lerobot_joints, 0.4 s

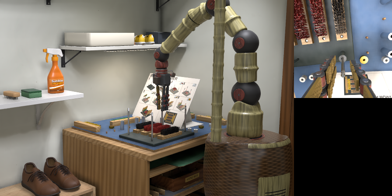R joints -24 3 28 100 -2 48 -83, 494 199 141, 1 -2 -100, 95 32 0, 32. Torso joints 198. Base. Camera -1406 1107 541, 91 -39 -17, -40 -92 1
{"j1.pos": -23.9, "j2.pos": 3.0, "j3.pos": 27.9, "j4.pos": 100.5, "j5.pos": -1.9, "j6.pos": 48.4, "j7.pos": -83.3, "grip.pos": 24, "t1.pos": 197.9, "forward.pos": 0.0, "left.pos": 0.0, "turn_left.pos": 0.0}

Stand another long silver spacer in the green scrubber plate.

{"j1.pos": -25.5, "j2.pos": 10.7, "j3.pos": 23.2, "j4.pos": 89.3, "j5.pos": -1.7, "j6.pos": 57.5, "j7.pos": -82.0, "grip.pos": 30, "t1.pos": 197.8, "forward.pos": 0.0, "left.pos": 0.0, "turn_left.pos": 0.0}
